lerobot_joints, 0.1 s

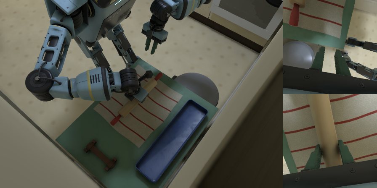R joints 102 64 -80 115 93 -79 -41, 450 -272 56, 0 25 -97, 100 -1 0, 39. L joints 106 14 -80 119 82 -84 14, 343 -59 107, 0 -31 -95, -100 0 1, 25. Torso joints 413. Base. Camera 782 -648 975, -32 38 -87, 77 64 0
{"right_j1.pos": 102.4, "right_j2.pos": 64.3, "right_j3.pos": -80.3, "right_j4.pos": 114.7, "right_j5.pos": 93.1, "right_j6.pos": -79.1, "right_j7.pos": -40.6, "right_grip.pos": 35, "left_j1.pos": 106.4, "left_j2.pos": 14.1, "left_j3.pos": -79.7, "left_j4.pos": 119.4, "left_j5.pos": 81.7, "left_j6.pos": -84.1, "left_j7.pos": 14.1, "left_grip.pos": 22, "t1.pos": 413.3, "forward.pos": 0.0, "left.pos": 0.0, "turn_left.pos": 0.0}

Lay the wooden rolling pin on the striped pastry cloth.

{"right_j1.pos": 101.0, "right_j2.pos": 64.8, "right_j3.pos": -80.7, "right_j4.pos": 115.1, "right_j5.pos": 92.0, "right_j6.pos": -77.9, "right_j7.pos": -40.8, "right_grip.pos": 26, "left_j1.pos": 106.4, "left_j2.pos": 14.1, "left_j3.pos": -79.7, "left_j4.pos": 119.4, "left_j5.pos": 81.7, "left_j6.pos": -84.1, "left_j7.pos": 14.1, "left_grip.pos": 22, "t1.pos": 413.4, "forward.pos": 0.0, "left.pos": 0.0, "turn_left.pos": 0.0}
